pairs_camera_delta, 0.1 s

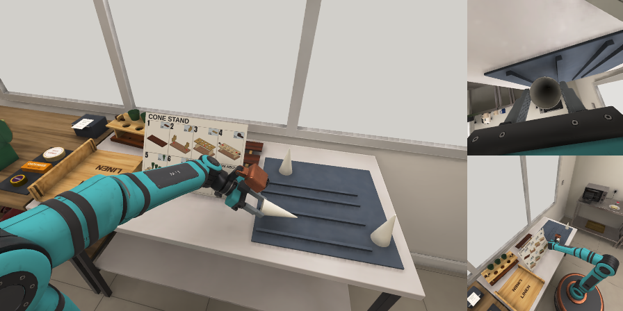R 93 172 823, 81 54 20, 24 -63 74, 55. Camera 700, 1 -79 -61

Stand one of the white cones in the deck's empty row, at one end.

position x=-18 y=-64 z=-27 rotation rx=+3.0 ry=-0.6 rz=-0.8 grip=-4
